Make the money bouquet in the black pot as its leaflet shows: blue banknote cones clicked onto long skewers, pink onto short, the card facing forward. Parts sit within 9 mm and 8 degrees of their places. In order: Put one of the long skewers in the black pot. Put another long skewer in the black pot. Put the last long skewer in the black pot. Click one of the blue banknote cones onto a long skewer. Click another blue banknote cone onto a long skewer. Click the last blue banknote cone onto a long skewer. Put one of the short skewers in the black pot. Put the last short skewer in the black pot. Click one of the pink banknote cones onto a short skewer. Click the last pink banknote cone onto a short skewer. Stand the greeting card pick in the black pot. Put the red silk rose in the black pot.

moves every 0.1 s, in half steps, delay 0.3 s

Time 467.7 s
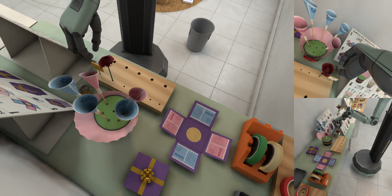C563 R460606346498600497442496419013t520540648i530572650m508573650r487548580e483579456

R501530507507492505500
R502524505505494504500
R501518503503496503500
R499510502503498503500
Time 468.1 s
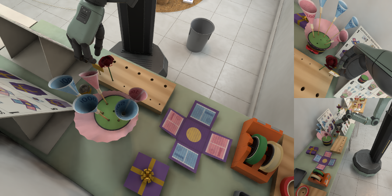C563 R460614348491600504450499414013t520540648i530572650m508573650r487548580e484580458

hold
hold
R498518504498500499500
R496538505
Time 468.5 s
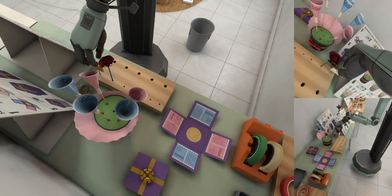C563 R460618350488599507453500412013t520540648i530572650m508573650r487548580e484580458

R493542506
R495538507
R496532505
R497524501
